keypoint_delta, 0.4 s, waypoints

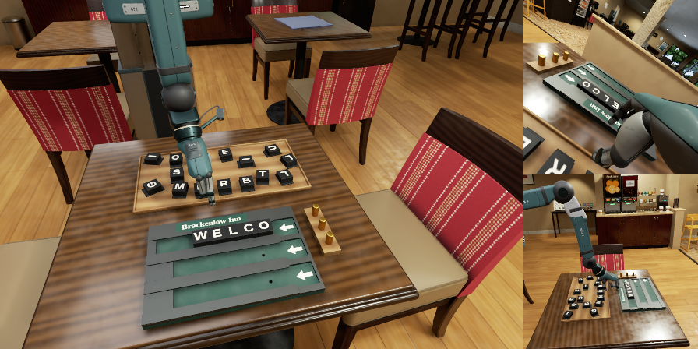R -119 513 576, 15 99 3, 20 0 -98, 33, tips 15 14 124, 15 79 126, 7 44 74. Camera 1328, 1 62 78, 100 -1 0

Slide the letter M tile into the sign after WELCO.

R401502564517498497498498486t500500500i500500500m500500500
